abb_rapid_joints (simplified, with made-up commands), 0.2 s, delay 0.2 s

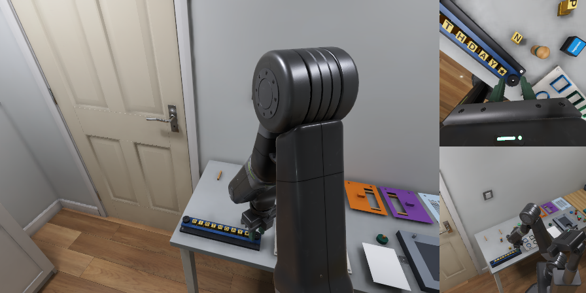R joints -61 35 113 0 32 163, 289 282 852, 0 0 -100, 98 -20 0, 33. Torso joints 447. Base. Camera -107 64 1506, 58 58 -57, 71 -71 0
MoveAbsJ [-61.2,35.3,112.5,-0.2,32.3,163.1], v10, fine, tool0;
g_MoveTo 33.3;
Set_torso [447.0];
Set_base [0.0,0.0,0.0];

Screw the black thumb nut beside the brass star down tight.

MoveAbsJ [-61.3,28.1,111.3,-0.2,40.8,163.2], v200, fine, tool0;
g_MoveTo 70.3;
